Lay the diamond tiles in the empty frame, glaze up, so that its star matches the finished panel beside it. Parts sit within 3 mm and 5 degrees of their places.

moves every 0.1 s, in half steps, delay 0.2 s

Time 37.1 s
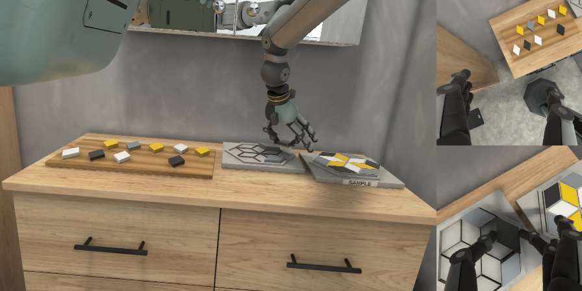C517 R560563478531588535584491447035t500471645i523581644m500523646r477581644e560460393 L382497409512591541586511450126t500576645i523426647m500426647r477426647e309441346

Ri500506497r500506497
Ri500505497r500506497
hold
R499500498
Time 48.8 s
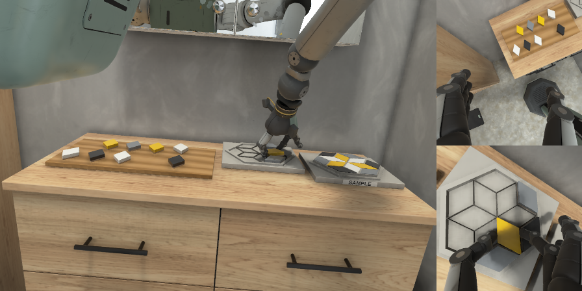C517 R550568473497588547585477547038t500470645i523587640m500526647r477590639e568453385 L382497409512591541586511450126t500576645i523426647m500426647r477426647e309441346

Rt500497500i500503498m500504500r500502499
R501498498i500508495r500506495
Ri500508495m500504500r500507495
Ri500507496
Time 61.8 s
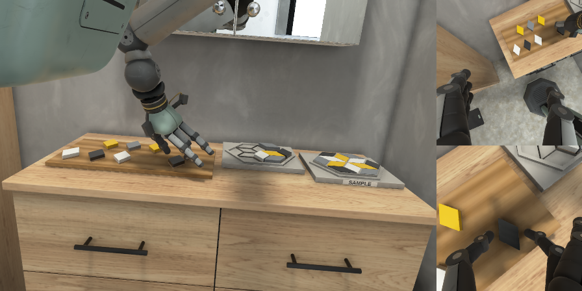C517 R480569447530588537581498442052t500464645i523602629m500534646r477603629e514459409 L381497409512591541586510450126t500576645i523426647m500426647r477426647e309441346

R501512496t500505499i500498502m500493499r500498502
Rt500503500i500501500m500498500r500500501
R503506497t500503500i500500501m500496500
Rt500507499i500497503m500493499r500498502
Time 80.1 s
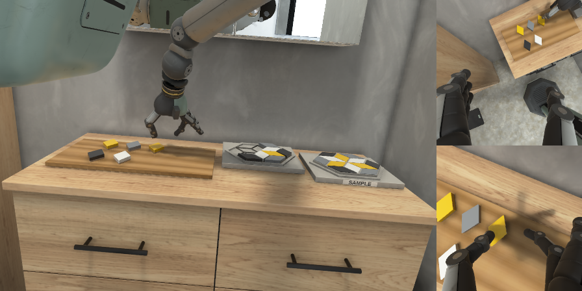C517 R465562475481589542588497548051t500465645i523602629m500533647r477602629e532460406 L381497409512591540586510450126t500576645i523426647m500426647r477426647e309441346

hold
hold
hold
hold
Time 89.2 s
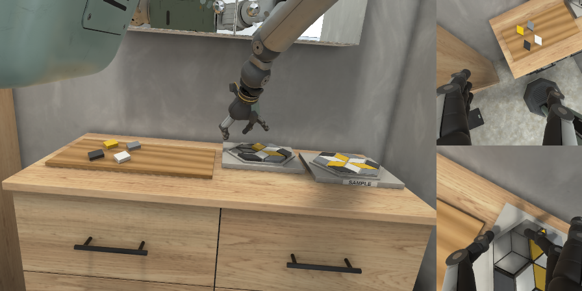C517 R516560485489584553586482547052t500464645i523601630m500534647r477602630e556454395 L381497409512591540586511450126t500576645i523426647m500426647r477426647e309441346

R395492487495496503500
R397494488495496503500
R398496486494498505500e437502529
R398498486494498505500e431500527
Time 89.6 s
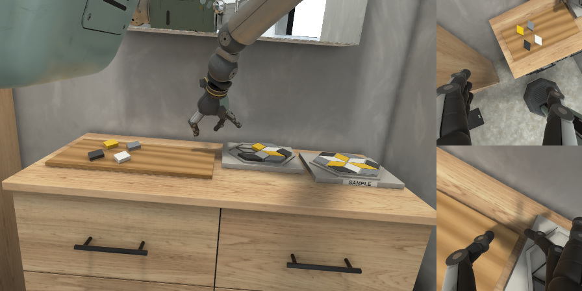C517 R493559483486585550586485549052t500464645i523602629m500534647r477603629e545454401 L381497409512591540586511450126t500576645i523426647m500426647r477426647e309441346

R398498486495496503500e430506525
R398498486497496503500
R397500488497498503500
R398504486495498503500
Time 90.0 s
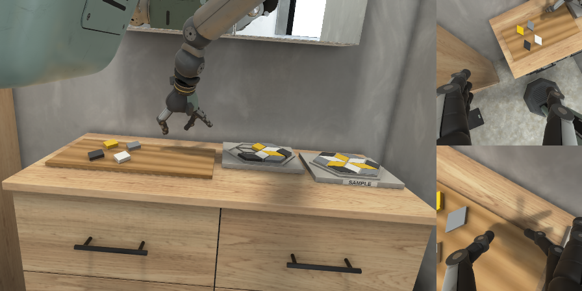C517 R470559480482587546585490552052t500464645i523602629m500534647r477603629e530455407 L381497409512591540586511450126t500576645i523426647m500426647r477426647e309441346

R400506487495496503500
R400506487495496503500
R406510486495498503500
R416510489497498503500
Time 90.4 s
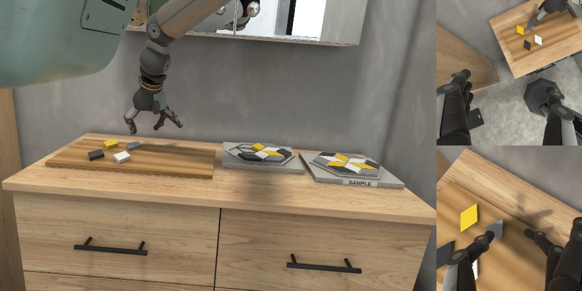C517 R447560478480588543584493554052t500464645i523602629m500534647r477603629e513458409 L381497409512591541586511450126t500576645i523426647m500426647r477426647e309441346

R436512491497498503500
R454510493497498503500
R476506495
hold
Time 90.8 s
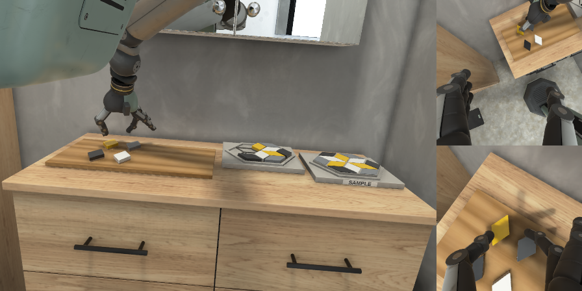C517 R429563476477589539583497555052t500464645i523602629m500534647r477603629e500463409 L381497409512591540586510450126t500576645i523426647m500426647r477426647e310441347

hold
hold
hold
hold
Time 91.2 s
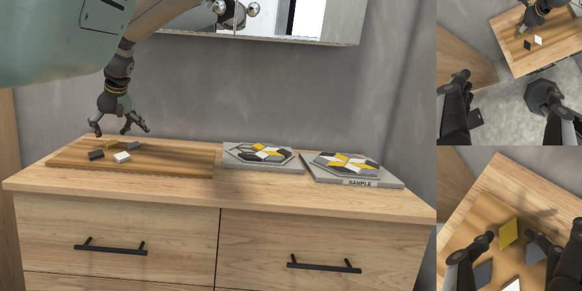C517 R427564475477589539583497556052t500464645i523602629m500534647r477603629e499463409 L381497409512591541586511450126t500576645i523426647m500426647r477426647e310441347

hold
hold
R505498497
hold
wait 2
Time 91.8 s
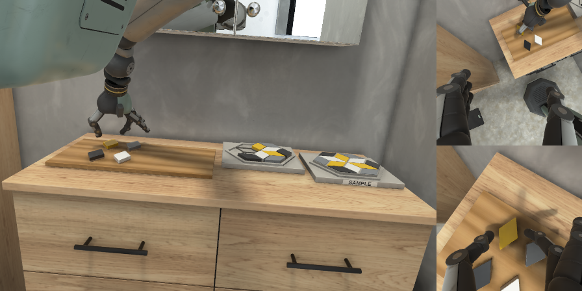C517 R428564475477589539583497556052t500464645i523602629m500534647r477603629e500463409 L381497409512591540586510450126t500576645i523426647m500426647r477426647e309441346

R499512498
R499526496
R499530496502502501500
R502528499t500502500m500498500
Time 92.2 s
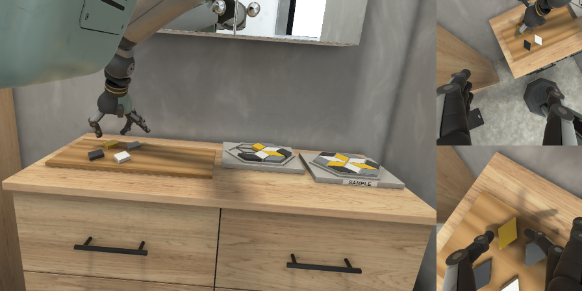C517 R427566475477589539583497556052t500464645i523602629m500534647r477603629e499465409 L381497409512591541586511450126t500576645i523426647m500426647r477426647e309441346

R503520497m500497500
R501512496t500505499i500497502m500492498r500497503
Rt500503500i500501500m500498500r500500501
Rt500504500i500500501m500495499r500499501
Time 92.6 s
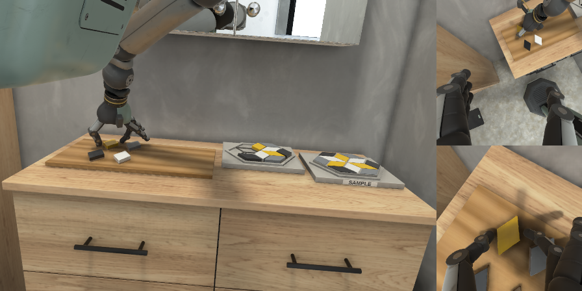C517 R427571475477589540584497555049t500465645i523602629m500532647r477603629e498469409 L381497409512591540586510450126t500576645i523426647m500426647r477426647e309441347

Rt500501501i500502498m500502501r500501499
Rt500501500m500499500r500501499
Rt500504500m500496500
Rt500508500i500502498m500492500
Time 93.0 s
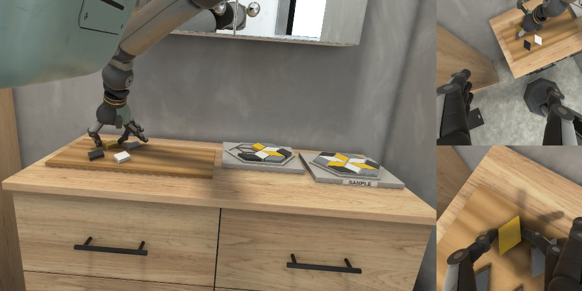C517 R427571475476588540583498555044t500467645i523602630m500529646r477601631e498469409 L381497409512591541586510450126t500576645i523426647m500426647r477426647e309441347

Rt500511500m500490500
Rt500512500m500495500
Rt500502499m500498499
R506504500501500498500t500504498i500502498m500492497r500500499
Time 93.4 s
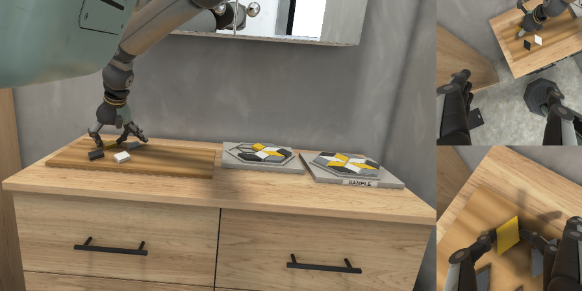C517 R426571475476588540583498555036t500470645i523599632m500524647r477601631e498469409 L381497409512591541586511450126t500576645i523426647m500426647r477426647e309441347

Rt500506497i500498502m500486495r500496503
R506500500t500508498i500495504m500486496r500493505
R507486498t500509498i500494505r500494505
R509468497i500494504r500496503
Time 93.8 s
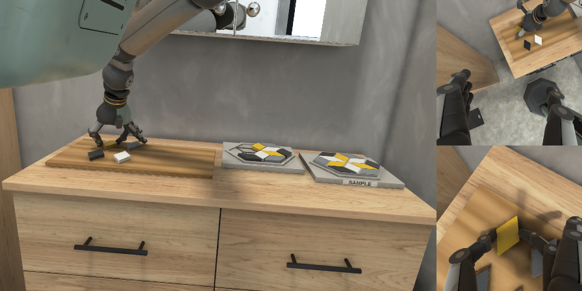C517 R427571475476589540583498555035t500470645i523597634m500522646r477594636e498469409 L381497409512591540586510450126t500576645i523426647m500426647r477426647e310441347

R528462496502508499500t500507499i500495504m500492498
R556466496502518499500t500504499i500497502m500495499
R581472495503526497500i500498501r500502498
R597476496506530495500i500501499r500503498
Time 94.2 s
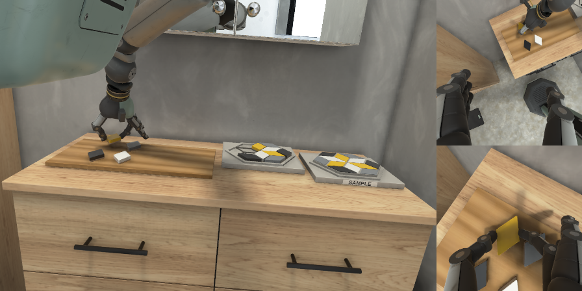C517 R433565475480588542587496549035t500470645i523591639m500523646r477590639e504463410 L381497409512591541586510450126t500576645i523426647m500426647r477426647e309441347

R604482496506532495500i500500499m500494498
R606486496504532495500i500499500r500499500
R604488496504532495500t500506499i500497502m500492498r500500499
R606490496504532495500t500505499i500495503m500494498r500499500
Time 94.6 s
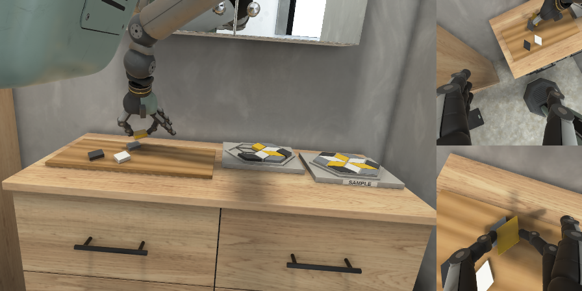C517 R455561475493587549596492528036t500470645i523589639m500523646r477593638e517459409 L381497409512591541586510450126t500576645i523426647m500426647r477426647e309441346

R606492496504532495500t500504500i500497502m500494499r500496502
R606494496502534494500i500499500
R606496496502534494500i500501499
R606498496502532492500t500504499i500502499r500499501
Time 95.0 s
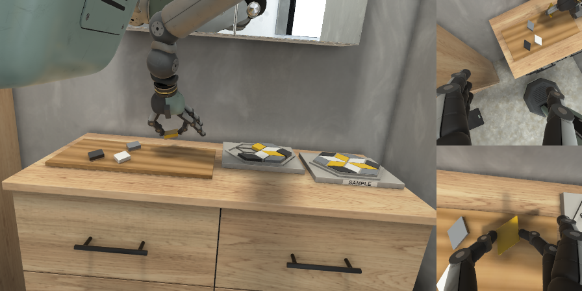C517 R479559474509586550599488503036t500470645i523586641m500524647r477589639e528457407 L381497409512591541586510450126t500576645i523426647m500426647r477426647e309441346

R606500496502532492500
R604500496500532492500
R606502496500534494500
R606504496500534494500e518506495
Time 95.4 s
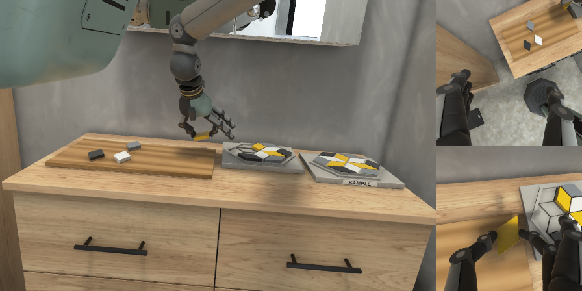C517 R502559474526584547596483478036t500470645i523588640m500524647r477588640e535458405 L381497409512591540586510450126t500576645i523426647m500426647r477426647e309442346

R599506496500532492500e509508498
R588506499500530494500e504512501
R571508498500526494500
R551508498501520496500
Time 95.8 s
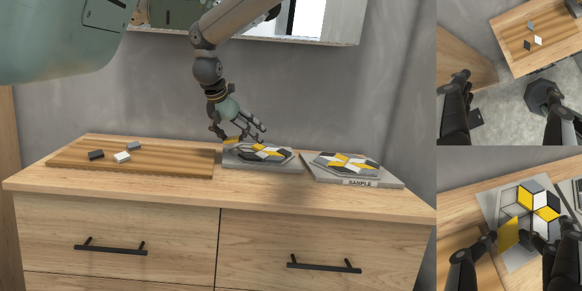C517 R521561473539583540588479458036t500470645i523588640m500524647r477588640e539458404 L381497409512591540586511450126t500576645i523426647m500426647r477426647e309441346

R526512497501510498500
R507516496
hold
hold
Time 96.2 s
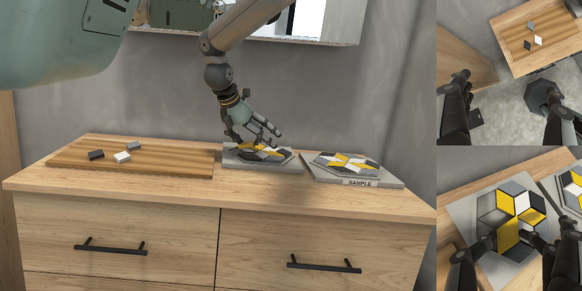C517 R531564473545582535582477448036t500470645i523588640m500524647r477588640e539462404 L381497409512591541586511450126t500576645i523426647m500426647r477426647e309442346

R501498498
hold
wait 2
R502500499500502500500
R504504501502504499500
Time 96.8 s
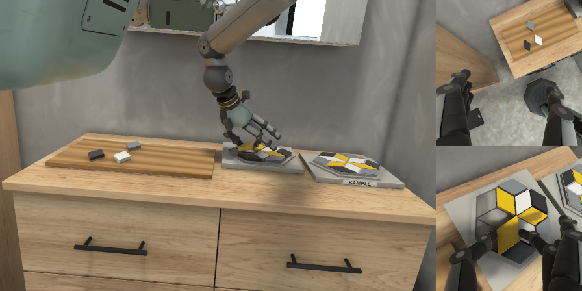C517 R531564473545582535582477448036t500470645i523588640m500524647r477588640e539462404 L381497409512591540586511450126t500576645i523426647m500426647r477426647e309442346

R504510501
R504514499
R502514499
R501510498
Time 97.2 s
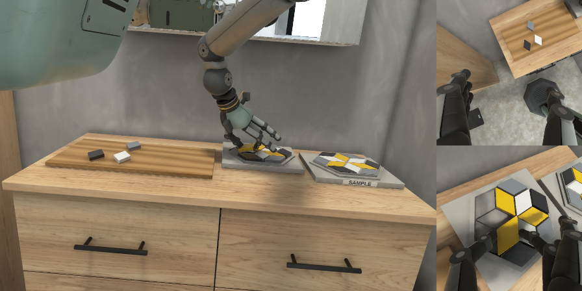C517 R531567474547581535581477446036t500470645i523588640m500524647r477588640e538464404 L381497409512591540586511450126t500576645i523426647m500426647r477426647e309442346

R497504495
R493500494
R493498494
hold
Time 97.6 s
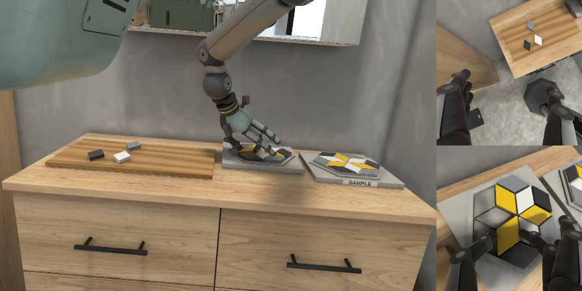C517 R531568473547581535581477446036t500470645i523588640m500524647r477588640e537465405 L381497409512591540586511450126t500576645i523426647m500426647r477426647e309442346

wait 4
R499500498
hold
Rm500492497
Rt500504499i500499501m500490497r500499501
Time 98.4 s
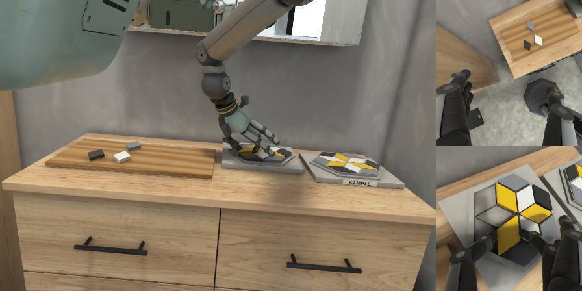C517 R530569473547581535581477446036t500471645i523588640m500524647r477588640e537465405 L381497409512591541586511450126t500576645i523426647m500426647r477426647e309442346

Rt500505499i500497502m500489496r500497502
Rt500504499m500491497
Rt500501500i500499500m500497500r500499500
Rt500499500i500502499m500501500r500502499
hold
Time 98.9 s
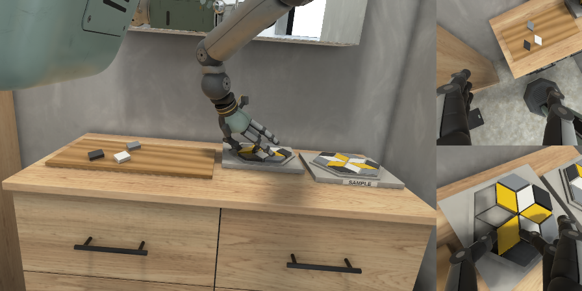C517 R530569473547581535581477446035t500471645i523586642m500524646r477586642e537465405 L381497409512591540586511450126t500576645i523426647m500426647r477426647e309442346

Rt500498500m500501500
Rt500498500
Rt500496500m500502500
Rt500495500m500503500
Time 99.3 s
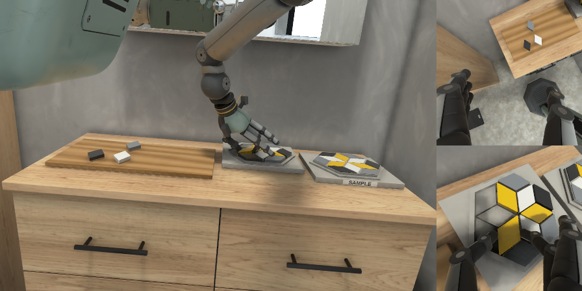C517 R530569473547581535581477446039t500470645i523588640m500527647r477588640e537465405 L381497409512591540586511450126t500576645i523426647m500426647r477426647e309442346

Rt500495500
Rt500495500m500501500
R501496498
R501484498
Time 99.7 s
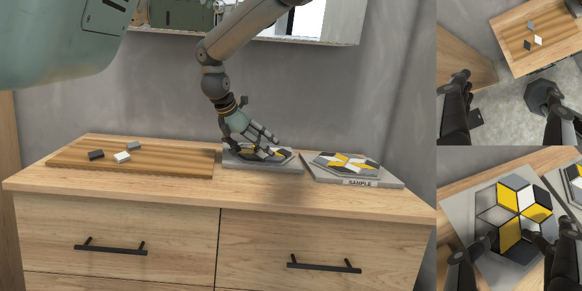C517 R530568473547581535581477446045t500467644i523588640m500529647r477588640e537465405 L381497409512591541586511450126t500576645i523426647m500426647r477426647e309442346

R499472498t500497500i500502498m500502499r500502498
R478468491499500502500i500508494m500505499r500508494
R449472483501498504500t500500501i500510493m500505500r500510493
R424476475501496504500t500501500i500511492r500511492
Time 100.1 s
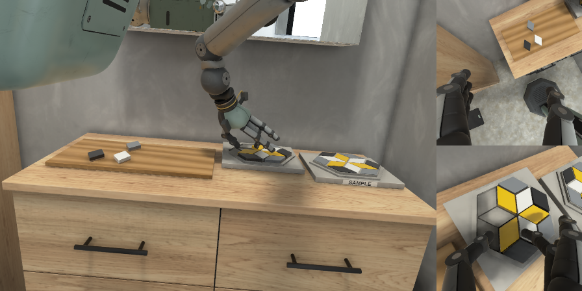C517 R528564473546582535581477446049t500463645i523590639m500530646r477590639e537462405 L381497409512591540586511450126t500576645i523426647m500426647r477426647e309442346

R409480470503496505500i500508494r500508494
R400484470502498507500t500501500
R400488470502498507500r500503497e441486516 Le501500504
R403492469502496507500i500502498e430480517
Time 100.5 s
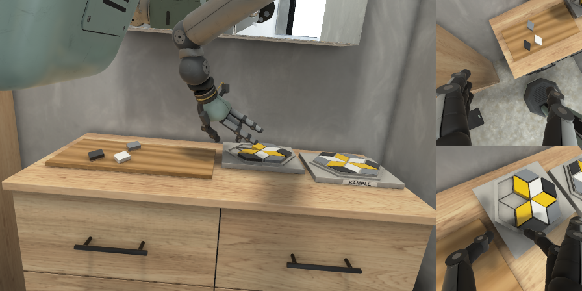C517 R508560467541583538584482448052t500464645i523601631m500534647r477601631e531461407 L381497409512591541586511450126t500576645i523426647m500426647r477426647e309442346

R403494469500496506500e426476511
R403496469500496506500i500502498e424484509
R405498469502498507500i500503497e432496505
R403500469502498509500e429494502
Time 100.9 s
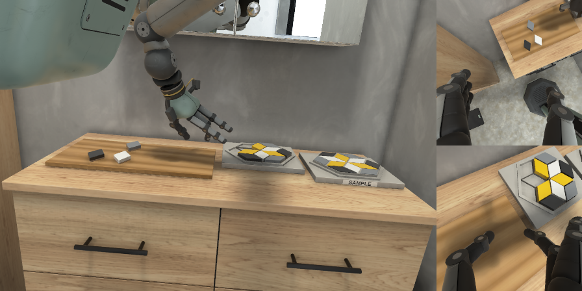C517 R486559461536584540586486451052t500464645i523600631m500534647r477602629e515456409 L381497409512591541586511450126t500576645i523426647m500426647r477426647e309442346

R403502469502496509500e425492498
R404504471502496507500e422500495
R405508469500496506500e429514493
R411512471500496506500
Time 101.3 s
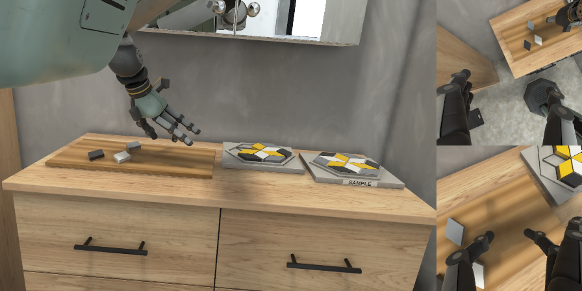C517 R464559454531586542588492452052t500464645i523600631m500534647r477603629e499455409 L381497409512591541586511450126t500576645i523426647m500426647r477426647e309442347

R420514476502496507500
R437514479502498507500
R455514484501498504500
R478508491
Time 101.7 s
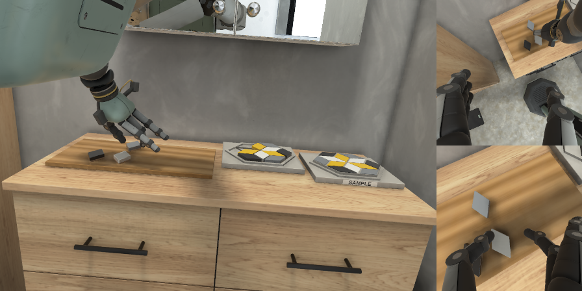C517 R446563449526587543589496454052t500464645i523600631m500534647r477603629e487459407 L381497409512591540586510450126t500576645i523426647m500426647r477426647e310441347

hold
hold
hold
hold
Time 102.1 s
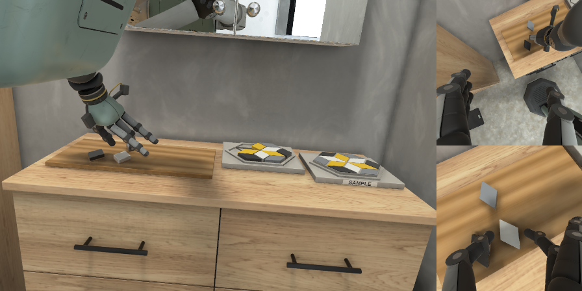C517 R443564448525587543589497455052t500464645i523600631m500534647r477603629e484460406 L381497409512591541586511450126t500576645i523426647m500426647r477426647e310441347

hold
R505498497
hold
hold
R502498499
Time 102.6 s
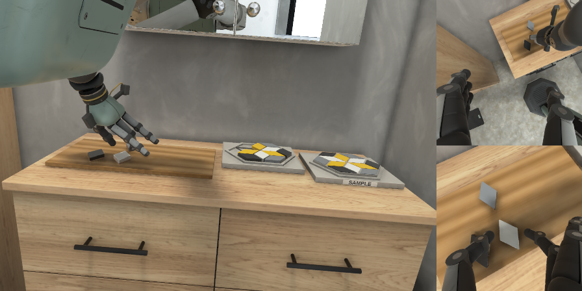C517 R443564448525587543589497455052t500464645i523600631m500534647r477603629e485460406 L381497409512591541586510450126t500576645i523426647m500426647r477426647e309441347

hold
R501506498501500502500
R501520496501498502500
R503528497
R501528498
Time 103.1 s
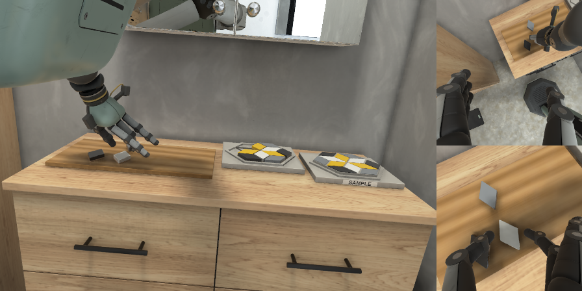C517 R443566448524587543589498455052t500464645i523600631m500534647r477603629e485461407 L381497409512591541586510450126t500576645i523426647m500426647r477426647e310441347

R501524496t500503500i500502498m500497500
R501516496m500494499r500499501
R501508498t500501500m500498500r500501500
Rt500501500m500498500
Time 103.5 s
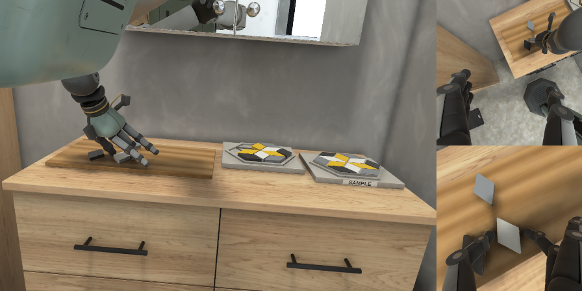C517 R443571448524587544590498456048t500466645i523600632m500532647r477602629e484465406 L381497409512591540586510450126t500576645i523426647m500426647r477426647e310441347

Rt500501500i500504496m500501500
Rr500499501
Rt500503500i500503497m500497500
Rt500506500m500493500
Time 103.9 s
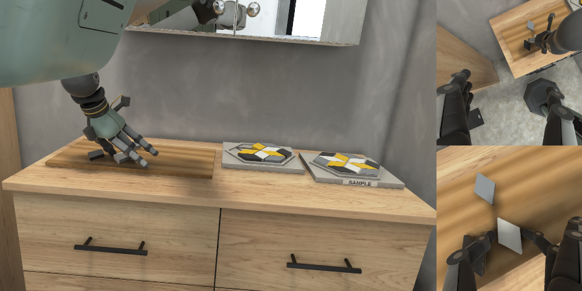C517 R443571448523587544590499456046t500467644i523600632m500531647r477602630e484465406 L381497409512591541586511450126t500576645i523426647m500426647r477426647e310441347

Rt500510500m500489500
Rt500511500m500490500
Rt500511500m500495500
Rt500502499i500503497m500496498
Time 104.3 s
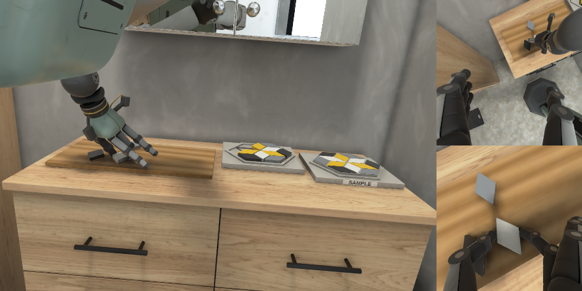C517 R442571449523587544590499456036t500470645i523599632m500524647r477602630e484465406 L381497409512591541586510450126t500576645i523426647m500426647r477426647e310441347

Rt500504498i500501499m500490496r500498502
Rt500507497i500497503m500485494r500494505
R506494495i500494504m500487496r500492507
R506476495t500509498i500494505r500493506
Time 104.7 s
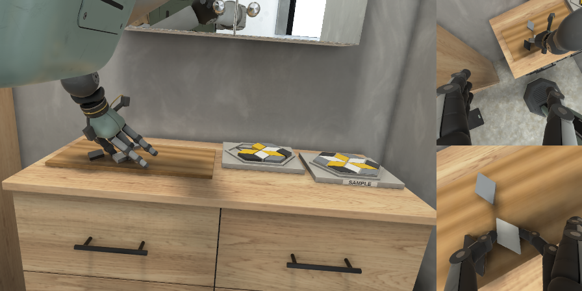C517 R442571448523587544590499456035t500470645i523598634m500523646r477601631e484465406 L381497409512591541586511450126t500576645i523426647m500426647r477426647e310441347

R516464503498496499500i500494504m500491498r500494505
R540464512499488498500t500505499i500493504m500495499r500495504
R568468523497480497500i500496502r500498502
R592472534495474496500t500505499i500497502m500493498
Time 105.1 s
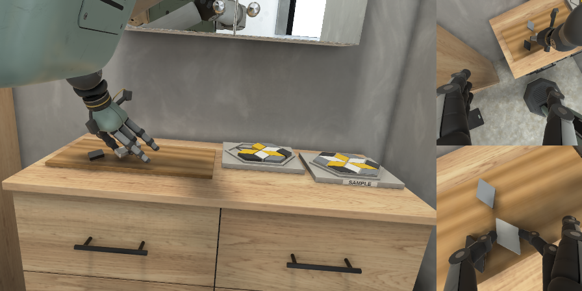C517 R446566450522587544591497460035t500470645i523590639m500523646r477593638e489460408 L381497409512591541586510450126t500576645i523426647m500426647r477426647e310441347

R603478539495472494500t500504499i500496502m500494498
R605482540495470494500i500497501
R604484537495470494500t500505499i500498501m500492498e607478492
R604488537497470495500t500506499i500498501m500491498r500498501e613496486
